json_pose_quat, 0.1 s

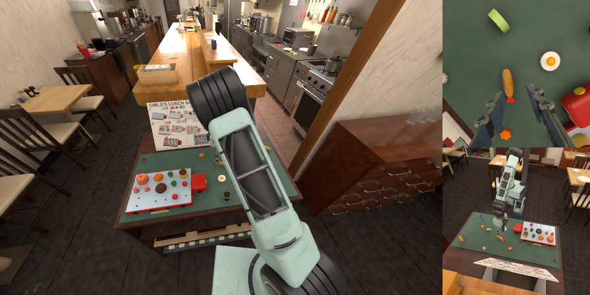R 530 203 89, -1 0 -100, -100 7 1, 41. Base. Camera 1 141 707, 70 6 -71, 8 -100 0
{"arm": {"position": [0.530, 0.203, 0.089], "rotation": [0.003, 0.681, -0.733, -0.003], "gripper": 0.041}, "base": [0.000, 0.000, 0.000]}

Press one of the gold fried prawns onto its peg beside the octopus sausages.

{"arm": {"position": [0.544, 0.192, 0.069], "rotation": [0.001, 0.635, -0.772, 0.001]}}
